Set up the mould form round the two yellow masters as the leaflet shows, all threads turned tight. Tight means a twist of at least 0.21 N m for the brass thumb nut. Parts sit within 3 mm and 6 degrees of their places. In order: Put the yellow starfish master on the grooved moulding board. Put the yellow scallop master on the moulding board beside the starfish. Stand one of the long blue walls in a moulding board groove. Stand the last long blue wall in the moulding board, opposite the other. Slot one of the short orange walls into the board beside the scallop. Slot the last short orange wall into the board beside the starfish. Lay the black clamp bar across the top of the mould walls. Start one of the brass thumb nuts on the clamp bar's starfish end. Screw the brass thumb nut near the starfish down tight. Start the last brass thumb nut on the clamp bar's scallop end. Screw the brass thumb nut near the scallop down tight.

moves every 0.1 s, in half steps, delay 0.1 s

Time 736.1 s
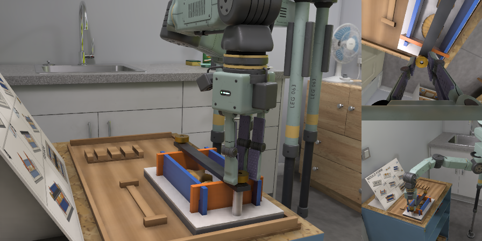C512 R522549384500600500570500571028e500494471

R500500500500402500500
R500500500500400500500
R500500500500398500500
R500500500498398500500
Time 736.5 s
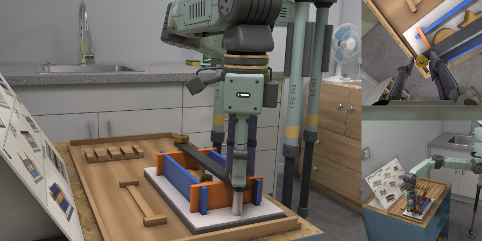C512 R522549384500600500509500600037e500495471

R500500500498398500500
R500500500500400500500
R502502500500398500500
R502502500500400500500
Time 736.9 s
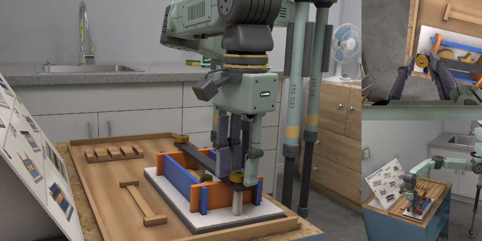C512 R522549384500600500437500578037e499496471

R500500502500398500500
R500498502500398500500
R498500500498398500500
R500500500498398500500
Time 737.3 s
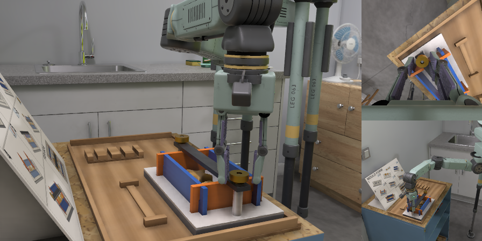C512 R522549384501600500401501512037e499498471

R500500500500398500500
R500500502500398500500
R500500500500400500500
R500500500500398500500
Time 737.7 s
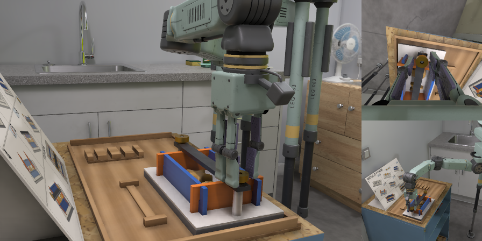C512 R522549384501600500420500440037e499499471

R500500500498398500500
R498500500498398500500
R498500500500398502500
R500500500500398502500
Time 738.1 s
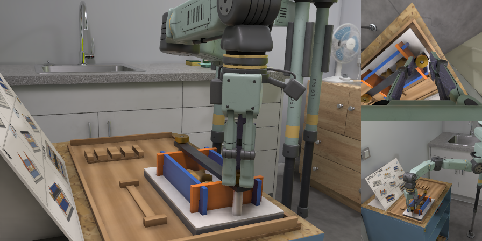C512 R522549384501600499485500401037e498500471

R502500500500400500500
R500500500500398500500
R500500500500398500500
R498500500500412500482
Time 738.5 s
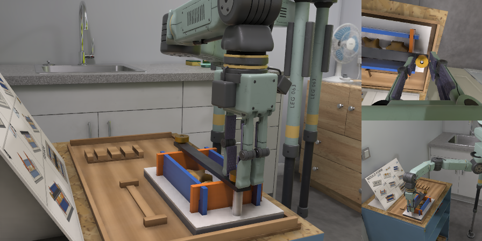C512 R522549384500600500558500419037e499500471

R498500500500484500500
R500502500500562500500
R500502500500596500500
R500500500500600500500
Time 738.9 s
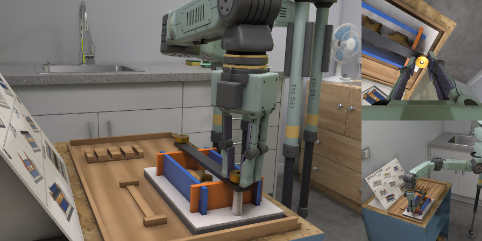C512 R522549384501600500568500427028e499500471

R498500500500602500500
R498500500500602500500
R498502500500602500500
R498502500502602500500
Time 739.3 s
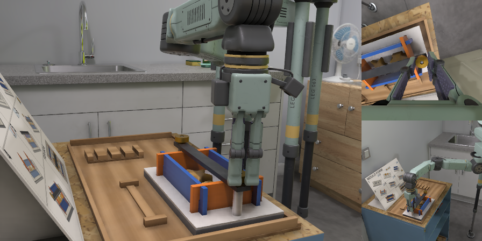C512 R522549384500600499499499400027e499499471

R498502500502602500500
R498502500502602500500
R498502502502602500500
R498502502502600500500
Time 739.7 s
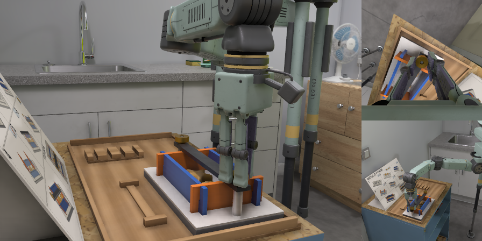C512 R522549384501600499429500429027e499498471

R500502502502600500500e500502500
R500502502502600500500
R500502502502600500500
R500502502502602500500
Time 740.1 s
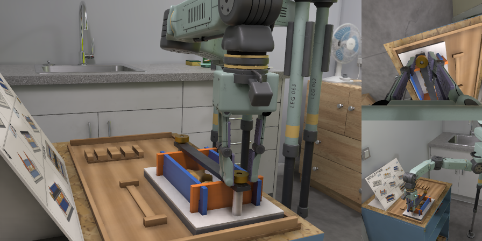C512 R522549384500600499400500498027e499498471

R500502502502600498500
R500500502502602498500
R502502502502602500500
R502502502500600500500
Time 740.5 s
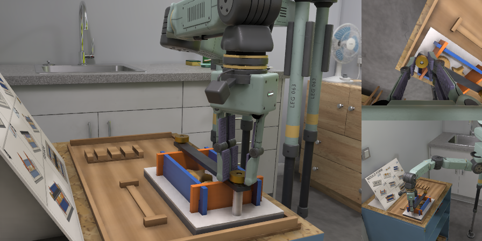C512 R522549384500600500427500569027e499497471

R502502502500600500500
R502502500500600498500
R502502500500602498500
R502502500500602498500
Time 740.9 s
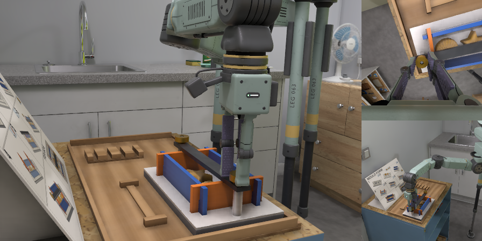C512 R522549384500600500495500600027e499495471

R502500500500600500500
R502500498500594500500
R502500498500558498500
R502500498500522498500
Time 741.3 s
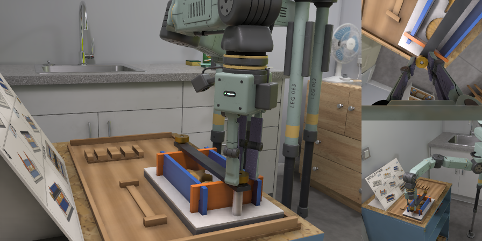C512 R522549384500600500564500577027e500494472

hold
hold
R502500498500456500510
R502500498500414500509
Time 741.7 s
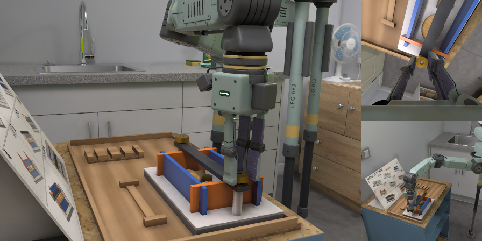C512 R522549384500600500572500570027e500493472

R502500498500398500500
R500500498500396500500
R500500500500400500500
R500500500498400500500
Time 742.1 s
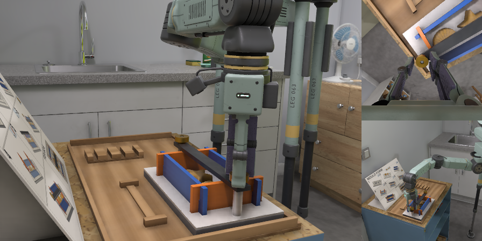C512 R522549384500600500509500600036e500495471

R500500500498400500500
R500500502500400500500
R500500502500400500500
R500500500500400500500
